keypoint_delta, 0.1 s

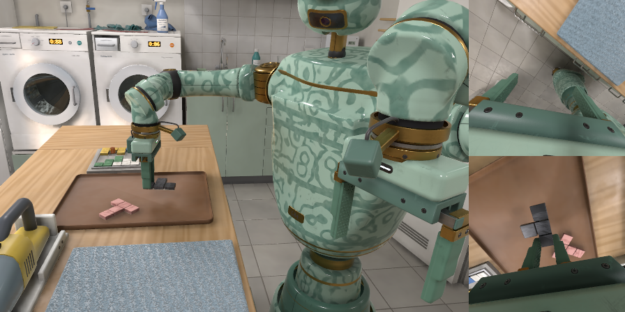R -204 400 846, -1 100 -1, -1 -1 -100, 25. L 167 236 333, 0 100 0, -51 0 86, 110. Base. Camera 469, 1 36 93, 100 -3 0

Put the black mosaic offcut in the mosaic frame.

R458499554506500477496501528 L500500500500500500500500500 B500500500
